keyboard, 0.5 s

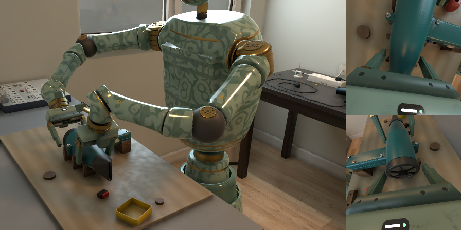R -310 523 1053, 50 57 -65, -79 -1 -62, 96. L -221 521 938, -21 94 26, 78 1 62, 88. Base. Camera 586, 1 37 93, 100 -4 0

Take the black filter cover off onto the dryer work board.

R> x24 L> d1 x26
